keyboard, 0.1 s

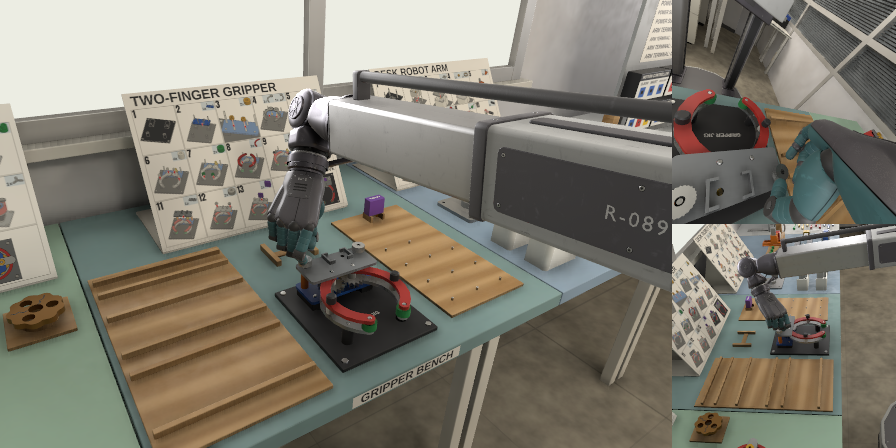R -29 435 679, 0 100 0, -20 0 -98, 13, tips 17 25 104, 17 71 105, 7 36 86, -8 31 78, -18 32 70. Base. Camera 510, 2 48 88, 100 -5 0

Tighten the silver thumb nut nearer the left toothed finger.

> a1 f1
